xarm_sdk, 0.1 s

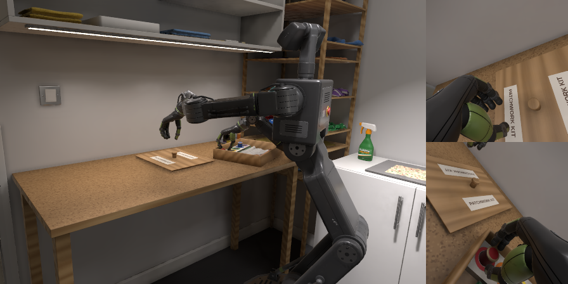R 453 -164 62, 17 3 -98, 97 16 18, 32, tips 15 23 124, 24 70 125, 6 70 125, -10 43 56, -22 41 51. L 640 57 136, 0 0 -100, -100 -8 0, 31, tips 15 -24 124, 21 -70 125, 4 -70 126, -13 -70 122, -27 -72 109. Base. Camera -270 1279 453, 47 -85 -22, -87 -49 3
right.set_servo_cartesian([453.4, -164.0, 61.9, 169.8, 0.2, 99.3])
right.set_gripper_position(282)
right.move_thumb(14.6, 23.5, 124.4)
right.move_index(23.8, 70.4, 124.8)
right.move_middle(5.8, 70.3, 125.2)
right.move_ring(-10.0, 42.6, 56.3)
right.move_little(-22.0, 41.1, 51.1)
left.set_servo_cartesian([639.5, 57.3, 136.3, -179.9, -0.3, -85.5])
left.set_gripper_position(276)
left.move_thumb(14.8, -23.9, 124.4)
left.move_index(21.2, -69.9, 125.4)
left.move_middle(3.6, -70.2, 125.7)
left.move_ring(-12.6, -70.1, 121.7)
left.move_little(-27.3, -72.4, 108.9)
base.move(0.0, 0.0, 0.0)

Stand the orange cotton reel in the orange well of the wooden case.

right.set_servo_cartesian([453.7, -164.0, 74.1, 169.8, 0.2, 99.3])
right.set_gripper_position(285)
right.move_thumb(14.7, 22.9, 124.4)
right.move_index(23.7, 70.1, 124.8)
right.move_middle(5.8, 69.7, 125.2)
right.move_ring(-10.0, 41.1, 61.4)
right.move_little(-20.9, 39.7, 55.6)
left.set_servo_cartesian([639.8, 57.3, 136.1, -179.9, -0.2, -85.5])
left.move_thumb(14.9, -23.7, 124.4)
left.move_index(21.2, -70.3, 125.4)
left.move_middle(3.7, -70.3, 125.7)
left.move_ring(-12.6, -70.2, 121.7)
left.move_little(-27.3, -72.6, 108.9)
